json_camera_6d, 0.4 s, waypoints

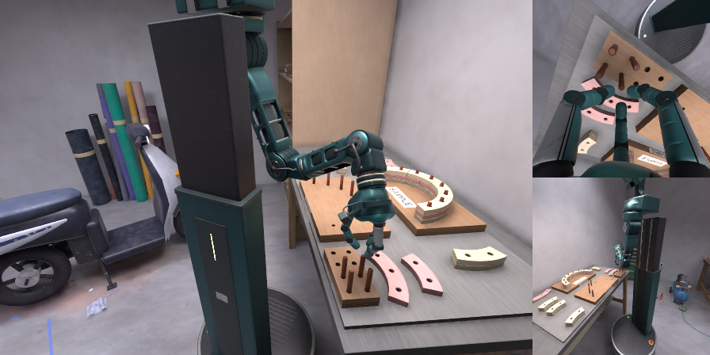R 240 166 627, 5 90 43, -9 -43 90, 22, tips 0 -20 153, 17 10 152, -17 10 152. Base. Camera 573, -5 -90 -43
{"arm": {"position": [0.240, 0.166, 0.627], "rotation": [-0.995, 0.079, -0.059, -0.087, -0.427, 0.900], "gripper": 0.022, "thumb": [0.000, -0.020, 0.153], "index": [0.017, 0.010, 0.152], "middle": [-0.017, 0.010, 0.152]}, "base": [0.000, 0.000, 0.000]}

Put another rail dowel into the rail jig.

{"arm": {"position": [0.241, 0.199, 0.643], "rotation": [-0.995, 0.080, -0.059, -0.088, -0.426, 0.900], "gripper": 0.022, "thumb": [0.000, -0.020, 0.153], "index": [0.016, 0.010, 0.152], "middle": [-0.017, 0.010, 0.152]}, "base": [0.000, 0.000, 0.000]}
